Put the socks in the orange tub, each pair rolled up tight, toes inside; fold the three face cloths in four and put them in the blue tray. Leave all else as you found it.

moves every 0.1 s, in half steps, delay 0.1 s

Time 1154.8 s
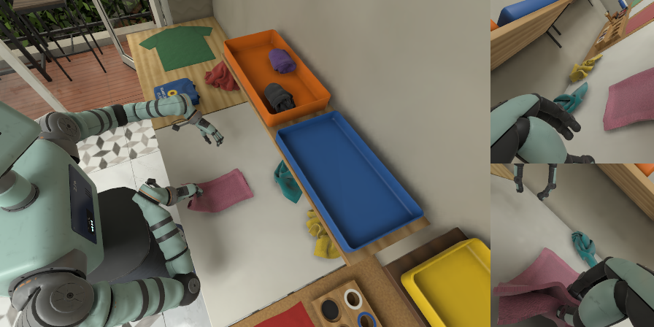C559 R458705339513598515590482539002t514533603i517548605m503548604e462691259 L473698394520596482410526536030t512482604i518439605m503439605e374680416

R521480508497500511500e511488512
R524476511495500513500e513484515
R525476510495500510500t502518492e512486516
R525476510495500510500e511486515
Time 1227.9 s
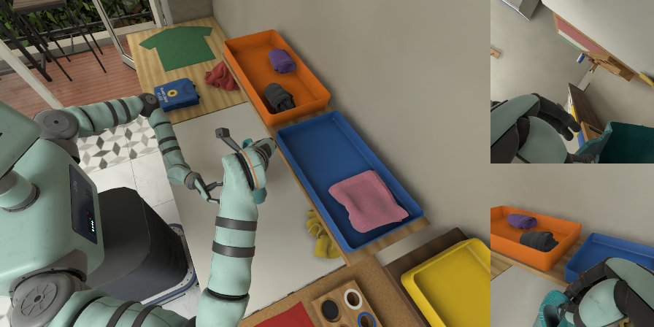C559 R510623338467578552588507546000t514536603i517549605m504548605e488614235 L491686334598482510490500600029t513481604i518439605m503440605e412660411

L523494501i500499500
L520494501i500501500
L520494501
hold
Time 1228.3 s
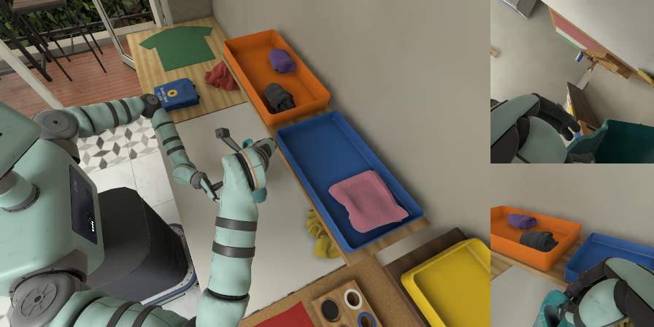C559 R510623338467578553588507546000t514536603i517549605m504548605e488614235 L496685334598482510490500600029t513481604i518439605m503440605e415660409

hold
L497496500
hold
hold
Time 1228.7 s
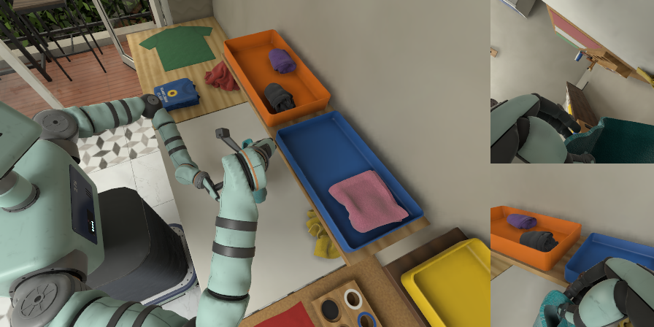C559 R510623338467578553588507546000t514536603i517549605m504548605e488614235 L498685335598482510490500600029t513481604i518440605m503440605e415660409

hold
L499496499
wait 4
L497498497t500498500i500501500m500501500
L499498496t500492498i500505499m500503499
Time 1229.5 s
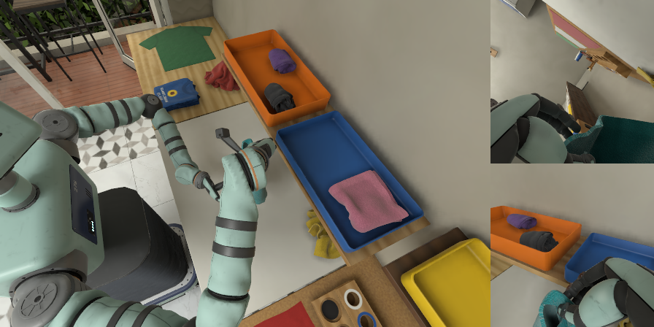C559 R510623338467578553588507546000t514536603i517549605m504548605e488614235 L498685334598482510490500600029t513481604i518440605m503440605e415659409

L499496496t500496500i500504500m500504500
L497496494t500496500m500502500
L497496494t500502501i500499501
L497496494t500498500i500504500m500505500
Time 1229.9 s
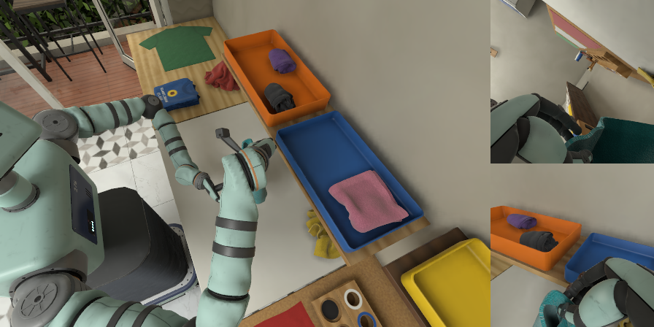C559 R510623338467578553588507546000t514536603i517549605m504548605e488614235 L498685333598482510490500600020t513476604i518444605m503443605e416660408

L499496496i500502500m500501500
L499496496t500492498i500506498m500503499
L497494497t500498500i500502500m500503500
L496490498t500497499i500503499m500502499
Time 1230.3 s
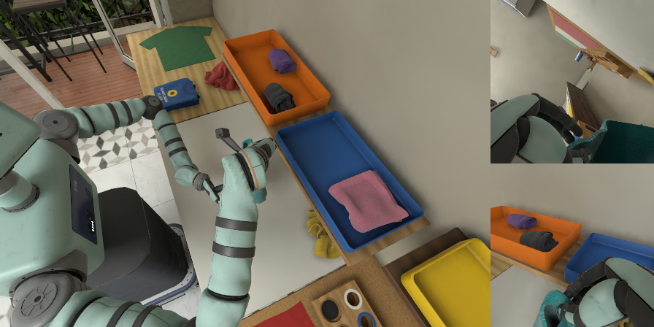C559 R510623338467578553588507546000t514536603i517549605m504548605e488614235 L498685332598482510490500600015t513474604i518447605m503445605e416660408

L496486498t500503501i500499501m500501501e506488500
L496486498t500499500i500501500m500501500
Lt501491497i500505498m500503499
L497496500t500500501i500501500m500501500
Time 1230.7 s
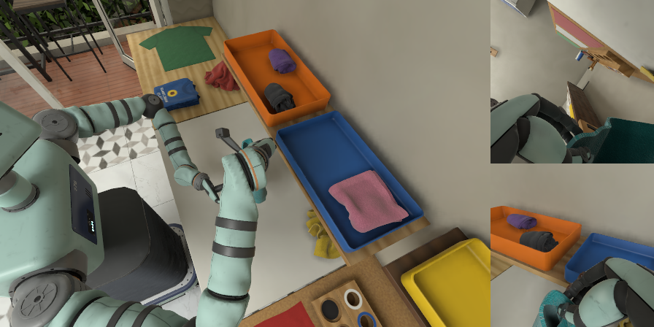C559 R510623338467578553588507546000t514536603i517549605m504548605e488614235 L498683332598482510490500599013t513473604i518448605m503447605e417658408

Lt500495499i500503500m500502500
Lt499505502i500497502m500500501
L497496500t500499500i499500500m500501500
Lt501491497i500506498m501504499
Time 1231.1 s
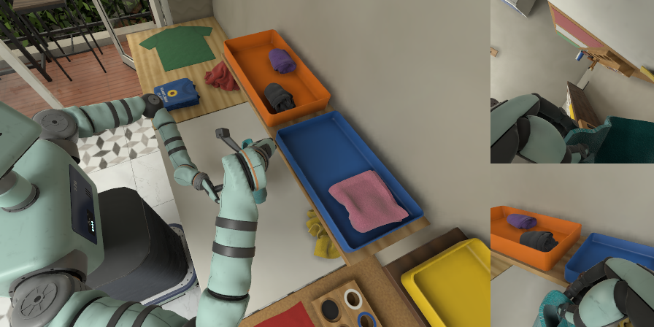C559 R510623338467578553588507546000t514536603i517549605m504548605e488614235 L498682332598482510490500599006t513469603i518451605m503450605e417658408

Lt502482493i500512495m501507497
Lt502483493i500511496
L499496501t499504502i500498501m500499501
Lt500497499i499503499m500501500
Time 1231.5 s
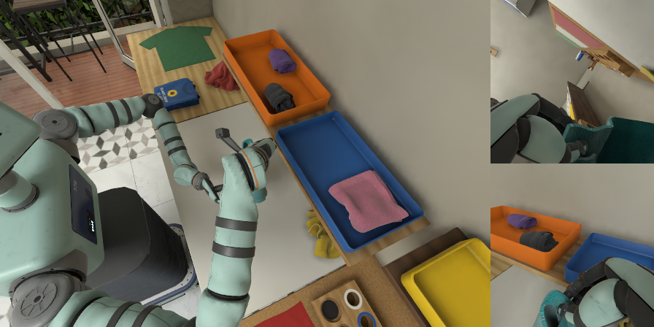C559 R510623338467578553588507546000t514536603i517549605m504548605e488614235 L498682332598482510490500600000t514465602i518453604m504453604e417658408

Lt501488496i499509497m500504499
Lt502483492i499512495m500506497
Lt502484493
Lm500506498
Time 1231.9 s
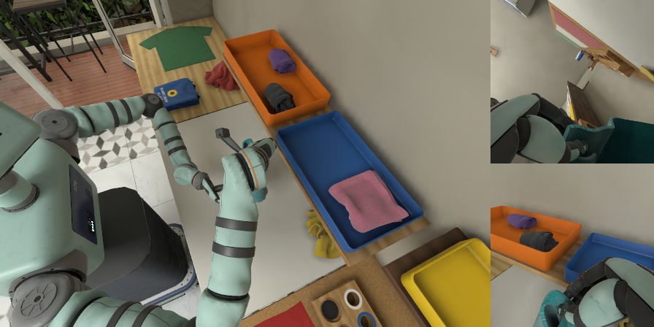C559 R510623338467578553588507546000t514536603i517549605m504548605e488614235 L498682332598482510490500600000t514465603i518453604m504453604e417658408

hold
Li499512495
Lt502484492
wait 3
R499498499493506501500 L483488491498496510500
R497500497486512502500 L470480482496492520500
